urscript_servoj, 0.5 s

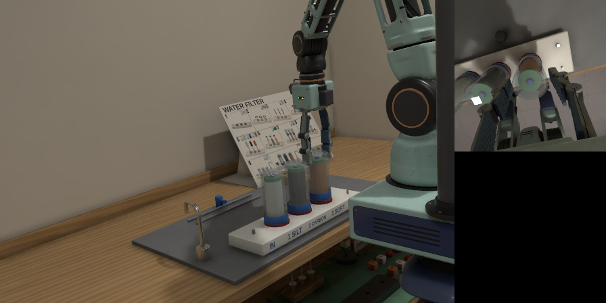R joints 3 10 -17 126 5 44 -22, 375 -119 1034, 0 0 -100, -2 -100 0, 67. Torso joints 418. Base. Camera -392 891 1353, 72 -66 -22, -69 -72 -11
servoj([0.0603, 0.1810, -0.2961, 2.1965, 0.0791, 0.7698, -0.3836])
rq_move(131)
set_torso([0.418])
set_base([0.000, 0.000, 0.0000])

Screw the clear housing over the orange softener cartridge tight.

servoj([0.1932, 0.1738, -0.1470, 2.1972, 0.0341, 0.7691, -1.4397])
